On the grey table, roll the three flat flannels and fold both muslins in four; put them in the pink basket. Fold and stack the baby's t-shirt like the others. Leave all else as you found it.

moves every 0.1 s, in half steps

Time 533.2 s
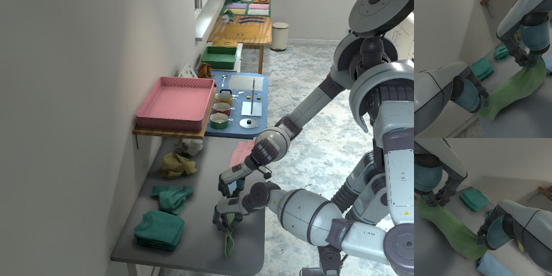C534 R522754523492600501400492496000t522542654i530561654m506561655e598736625 L517754484491600501595509470000t521457654i530437655m506438654e624679393

hold
hold
hold
hold
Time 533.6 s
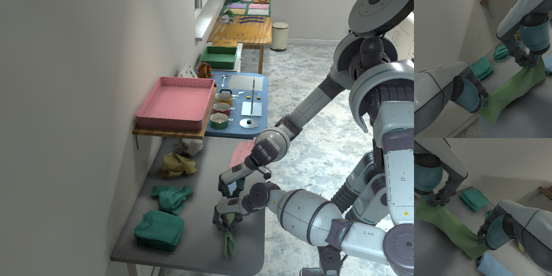C534 R522754523492600501400492496000t522542654i530561654m506561655e598736625 L517754484491600501595508470000t521457654i530437655m506438654e624679393

hold
hold
hold
hold
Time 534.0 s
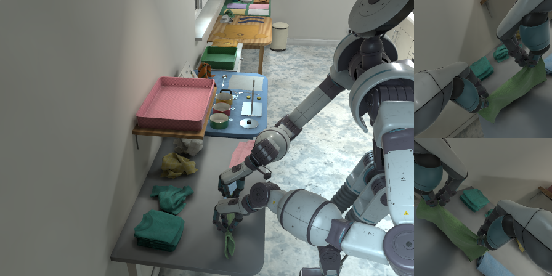C534 R522754523492600501400492496000t522542654i530561654m506561655e598736625 L517754484491600501595508470000t521457654i530437655m506438654e624679393

hold
hold
hold
hold
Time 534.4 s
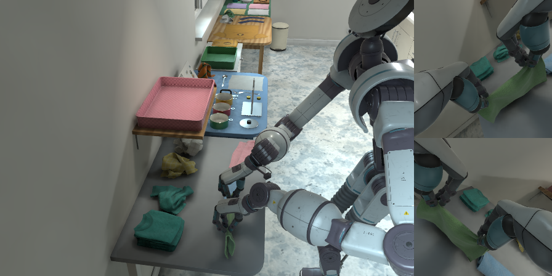C534 R522754523492600501400492496000t522542654i530561654m506561655e598736625 L517754484491600501595508470000t521457654i530437655m506438654e624679393

hold
hold
hold
hold
hold
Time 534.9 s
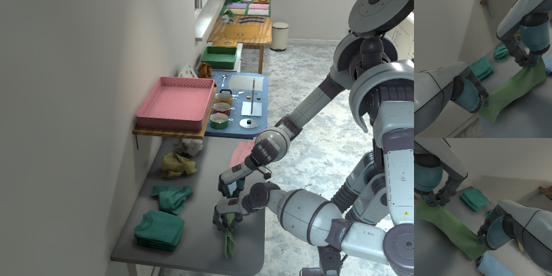C534 R522754523492600501400492496000t522542654i530561654m506561655e598736625 L517754484491600501595508470000t521457654i530437655m506438654e624679393

hold
hold
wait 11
R518496497 L518496497
R537492491 L538492493500500498500
